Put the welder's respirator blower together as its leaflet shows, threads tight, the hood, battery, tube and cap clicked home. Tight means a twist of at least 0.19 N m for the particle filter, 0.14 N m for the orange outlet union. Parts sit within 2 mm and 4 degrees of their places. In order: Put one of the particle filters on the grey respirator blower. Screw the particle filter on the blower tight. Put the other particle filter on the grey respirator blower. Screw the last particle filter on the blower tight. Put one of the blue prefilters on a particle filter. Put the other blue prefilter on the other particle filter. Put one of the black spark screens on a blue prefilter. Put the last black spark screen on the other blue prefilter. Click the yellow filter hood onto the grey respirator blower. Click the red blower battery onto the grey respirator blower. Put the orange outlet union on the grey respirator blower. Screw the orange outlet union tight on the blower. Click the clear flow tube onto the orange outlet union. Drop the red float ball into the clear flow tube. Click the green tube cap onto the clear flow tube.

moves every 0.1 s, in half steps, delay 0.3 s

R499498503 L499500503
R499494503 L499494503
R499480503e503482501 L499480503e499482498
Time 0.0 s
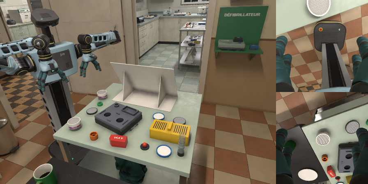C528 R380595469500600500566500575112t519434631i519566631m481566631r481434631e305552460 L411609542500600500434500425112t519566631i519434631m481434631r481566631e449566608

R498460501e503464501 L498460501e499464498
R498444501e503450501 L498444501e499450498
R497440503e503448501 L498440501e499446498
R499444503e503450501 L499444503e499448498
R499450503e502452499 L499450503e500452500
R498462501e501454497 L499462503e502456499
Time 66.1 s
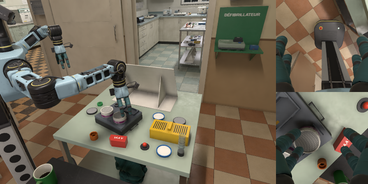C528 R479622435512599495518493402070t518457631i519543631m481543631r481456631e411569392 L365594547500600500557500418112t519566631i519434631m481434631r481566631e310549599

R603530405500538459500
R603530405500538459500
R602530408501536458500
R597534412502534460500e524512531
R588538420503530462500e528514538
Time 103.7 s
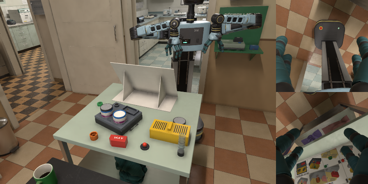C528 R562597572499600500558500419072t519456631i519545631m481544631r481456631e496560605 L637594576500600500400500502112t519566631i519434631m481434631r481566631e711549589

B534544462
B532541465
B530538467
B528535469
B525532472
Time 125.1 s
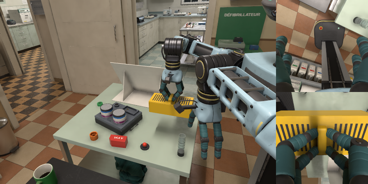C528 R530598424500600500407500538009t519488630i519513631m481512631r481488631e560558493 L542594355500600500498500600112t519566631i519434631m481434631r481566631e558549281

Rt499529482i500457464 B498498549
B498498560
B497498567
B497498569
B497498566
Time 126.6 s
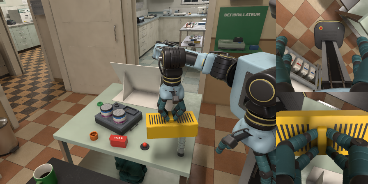C528 R523597389500600500400500501009t518488630i519513630m481513631r481488631e526558464 L560594329501600500461500592112t519566631i519434631m481434631r481566631e602549266

R472504530500508500500
R446508556500516500500
R427510578500522500500
R412512593500526500500
R404514601501528502500
R401514602501530502500
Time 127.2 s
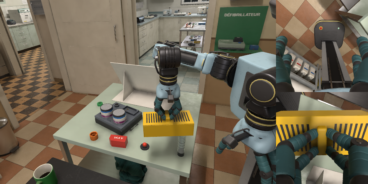C528 R519598393500600500400500505009t518488630i519513630m481513631r481488631e528559468 L560594328500600500461500592112t519566631i519434631m481434631r481566631e602549266

R399514603503530501500
R398514606503532501500t500529483i500457463
R398514606503530503500e516502517
R398514606502530504500
R397514604502530504500
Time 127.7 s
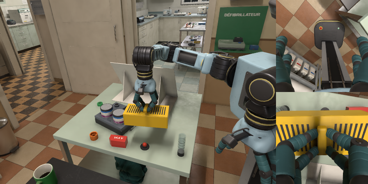C528 R497602415501600499404501527009t518488630i519513630m481513631r481488631e536564479 L560594329500600500461500592112t519566631i519434631m481434631r481566631e602549266

R397514604502532504500
R399514603501530502500
R402514600503530503500
R409512592503526503500
R428510575503522503500
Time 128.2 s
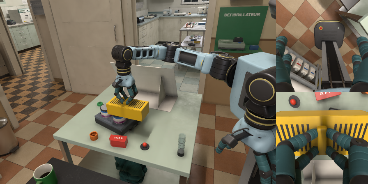C528 R477605435501600500411501546009t519488630i519513630m481512631r481488631e537565480 L560594329500600500461500592112t519566631i519434631m481434631r481566631e602549266

R448506555502516504500
R472502530502510504500
R488498512
hold
hold
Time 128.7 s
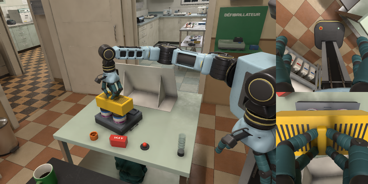C528 R460608453501600500421501561009t519488630i519513630m481512631r481488631e532565475 L559594329500600500461500592112t519566631i519434631m481434631r481566631e602549266

hold
hold
hold
R500506496503498501500
R499516494
R499532492503496501500
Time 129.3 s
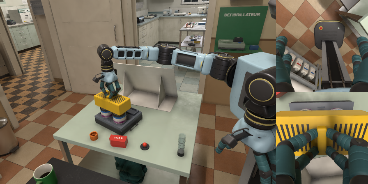C528 R458608455500600501422500562009t519488630i519513630m481512631r481488631e531565474 L559594329501600500461500592112t519566631i519434631m481434631r481566631e602549266

R499544494503498501500
R500552496
R502552499e500510500
R504546498
R504536498
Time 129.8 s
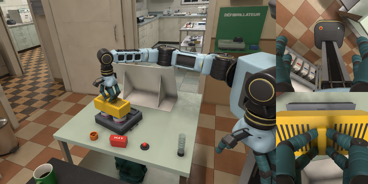C528 R457614454500600502421498561009t519488630i519513630m481512631r481488631e531566473 L559594329501600500461500592112t519566631i519434631m481434631r481566631e602549266

R504530498t500528484r500544463
R504524498
R504524500
R504524500
R502522499
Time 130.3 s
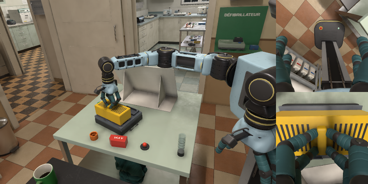C528 R457623454499600503421498561009t519488630i519512630m481512631r481488631e531568474 L560594329501600500461500592112t519566631i519434631m481434631r481566631e602549266

R502524499
R502526499
Rt500530481i500457466r500543465
R500520500
R501516502
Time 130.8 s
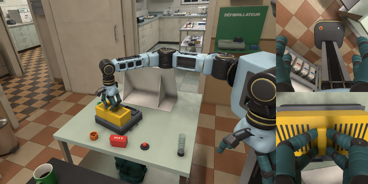C528 R457625454499600502421497561009t519488630i519513630m481513631r481488630e531569474 L560594329500600500461500592112t519566631i519434631m481434631r481566631e602549266

R501512502
R501506502
R500500500
R502494499
R502492499
R502490499
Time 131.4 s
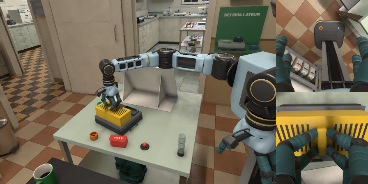C528 R457625454499600503421498561009t519488630i519513630m481513631r481488630e531570473 L560594329500600500461500592112t519566631i519434631m481434631r481566631e602549266

hold
hold
hold
hold
Rt500516492i500475486m500473486r500526486
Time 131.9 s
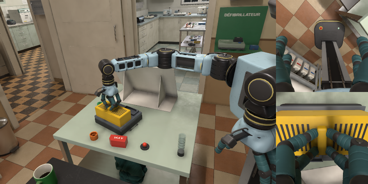C528 R457625454499600502421498561009t519488630i519513630m481513631r481488631e531570474 L559594329501600500461500592112t519566631i519434631m481434631r481566631e602549266

Rt500499500i500499500m500499500r500499500
Rt500498500i500502500m500502500r500498500
Rt500496500i500504500m500504500r500496500
Rt500490500i500510499m500511499r500490499
Rt500479500i500523499m500524498r500479499
Rt500483501i500518500m500518499r500482500
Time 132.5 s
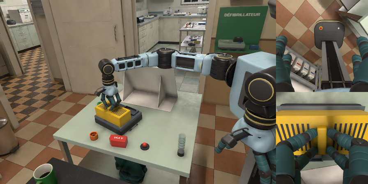C528 R457625454499600502421498561014t519485630i519516631m481515632r481485631e531569474 L559594329501600500461500592112t519566631i519434631m481434631r481566631e602549266

Ri500511500
Rm500503500
hold
R504488498
R504470498
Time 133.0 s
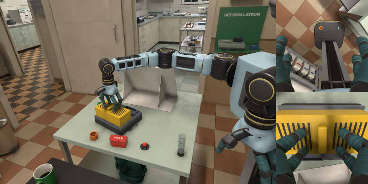C528 R457624454499600502421498561054t519465631i519535631m481536631r481465631e531569474 L559594329501600500461500592112t519566631i519434631m481434631r481566631e602549266

R506450484500512500500
R511432460500532500500
R519436428498558501500
R528456398498584501500e486480478
R532484379498600501500e484490474
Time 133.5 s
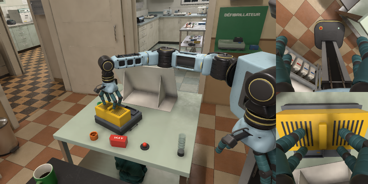C528 R457618452500600502425498566054t519465631i519536631m481536631r481464631e531568473 L559594329501600500461500592112t519566631i519434631m481434631r481566631e602549266

R535504369498610501500e479496466
R536526371498608501500e478508464
R533550381496600502500e478516464
R527576406496580502500e479524466
R519594437498554501500e484528474
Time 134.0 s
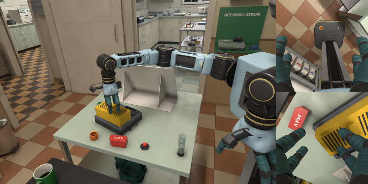C528 R462614431500600502475498597054t519465631i519536631m481536631r481464631e529565470 L560594329501600500461500592112t519566631i519434631m481434631r481566631e602549266

R511596465497530499500
R507580486
R505554496498506501500
hold
R503510501
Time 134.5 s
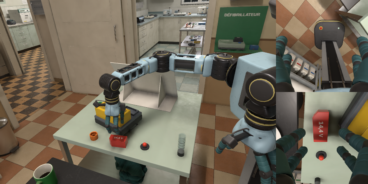C528 R466630415500600501521499598055t519465631i519536631m481536631r481464631e525570464 L560594329501600500461500592112t519566631i519434631m481434631r481566631e602549266

hold
hold
hold
R502514499
R504528498498500501500
R504544498
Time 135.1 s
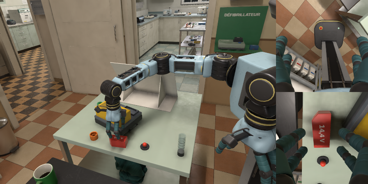C528 R466635415500600501523499597055t519465631i519536631m481536631r481464631e525572463 L560594329501600500461500592112t519566631i519434631m481434631r481566631e602549266

R502548499
R502544499
R503536501
R504522500
hold
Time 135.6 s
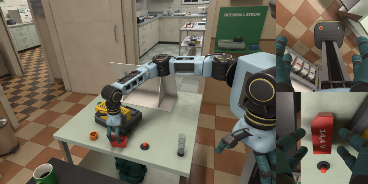C528 R466642415500600500523500597055t519465631i519536631m481536631r481464631e525575463 L560594329500600500461500592112t519566631i519434631m481434631r481566631e602549266

hold
R502498499
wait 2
R502500499t500512500i500488500m500488500r500512500
hold
Rt500511500i500488500m500488500r500512500
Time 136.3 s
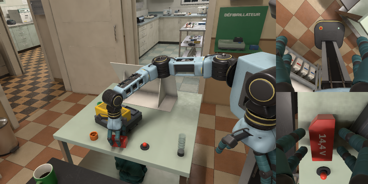C528 R466646415500600500523500597055t519465631i519536631m481536631r481464631e525576463 L560594329501600500461500592112t519566631i519434631m481434631r481566631e602549266

R503496501t499500500i500495500m500495500r500505500
R503478501t500507498i500490498m500490498r500509498
R502452499t500521492i500471488m500471488r500529488
R502414499t500532485i500456475m500456475r500544475
R504380498500498500500t500534483i500452470m500453470r500547470e501458506
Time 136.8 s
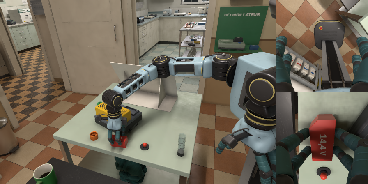C528 R466646415500600500523500597037t518473632i519527632m481527632r481474632e525577462 L560594329501600500461500592112t519566631i519434631m481434631r481566631e602549266

R503358501500496500500m500453470e502450504
R497350508500488500500e498446496
R487356530502462499500i500452469
R473368553502434499500
R462394578502406499500
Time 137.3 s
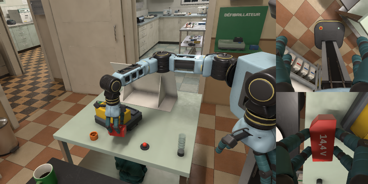C528 R466626415499600500521500598033t519477630i519525631m481525631r481476631e525571464 L560594329501600500461500592112t519566631i519434631m481434631r481566631e602549266

R453418592502388499500
R455438598500380500500
R462448599500376500500
R479454597503374501500
R498454590503374501500e511480515
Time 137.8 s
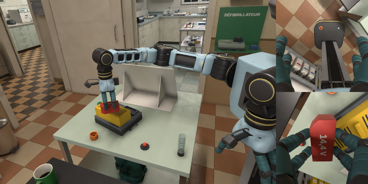C528 R458603430500600500458500591033t519477630i519525631m481525631r481476631e526562464 L560594329501600500461500592112t519566631i519434631m481434631r481566631e602549266

R520456585503374501500e518482531
R539454579502374499500e531488546
R561454574502374499500e545498563
R578456569502376499500e550504570
R592462565502376499500e561510576
